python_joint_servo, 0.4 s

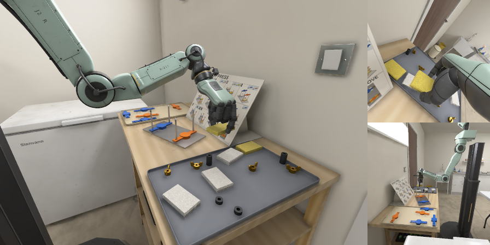R joints 1 16 94 -37 -99 70, 607 -126 128, 1 -1 -100, 17 -99 1, 33, tips 20 20 149, 19 91 150, 8 54 76, -13 52 68. Torso joints 791. Base. Camera 247 -593 373, 39 84 -37, 90 -42 -2
arm.servo_j([0.015, 0.283, 1.635, -0.649, -1.727, 1.221])
arm.gripper.move(0.033)
arm.move_thumb(0.020, 0.020, 0.149)
arm.move_index(0.019, 0.091, 0.150)
arm.move_middle(0.008, 0.054, 0.076)
arm.move_ring(-0.013, 0.052, 0.068)
torso.move(0.791)
base.move(0.000, 0.000, 0.000)

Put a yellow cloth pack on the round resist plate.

arm.servo_j([-0.229, 0.224, 1.797, -0.685, -1.882, 1.235])
arm.gripper.move(0.018)
arm.move_thumb(0.021, 0.041, 0.145)
arm.move_index(0.022, 0.070, 0.146)
arm.move_middle(0.008, 0.054, 0.075)
